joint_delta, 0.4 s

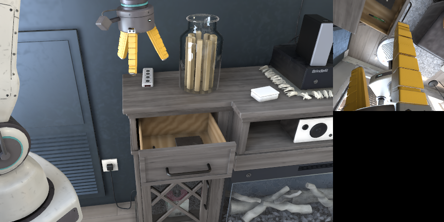R joints 7 11 94 72 -5, 430 -44 421, 4 -1 -100, -4 -100 0, 101. Torso joints 459. Camera -72 -515 694, 68 52 -52, 61 -80 -1

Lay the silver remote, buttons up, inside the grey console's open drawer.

R409598415429637500
